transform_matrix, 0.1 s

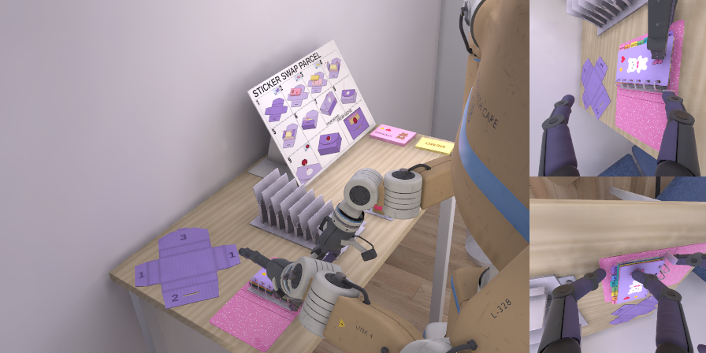R 361 -127 24, 45 5 -89, 49 82 29, 38, tips 0 -26 146, 0 29 147. L 444 -51 83, 44 -65 -62, -63 26 -73, 126, tips 0 75 146, 0 -74 147. Base. Camera 293 706 820, 15 -83 -54, -99 -11 -10
right matrix: -0.752 0.486 0.446 0.361 0.565 0.823 0.055 -0.127 -0.340 0.293 -0.894 0.024; gripper: 0.038; thumb: 0.000 -0.026 0.146; index: 0.000 0.029 0.147
left matrix: -0.634 -0.634 0.443 0.444 -0.715 0.262 -0.648 -0.051 0.295 -0.727 -0.620 0.083; gripper: 0.126; thumb: 0.000 0.075 0.146; index: 0.000 -0.074 0.147
base: 0.000 0.000 0.000

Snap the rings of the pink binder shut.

right matrix: -0.756 0.486 0.438 0.359 0.563 0.825 0.056 -0.128 -0.334 0.289 -0.897 0.019; gripper: 0.042; thumb: 0.000 -0.014 0.142; index: 0.000 0.047 0.150
left matrix: -0.609 -0.656 0.447 0.450 -0.716 0.212 -0.665 -0.043 0.341 -0.725 -0.599 0.085; thumb: 0.000 0.072 0.147
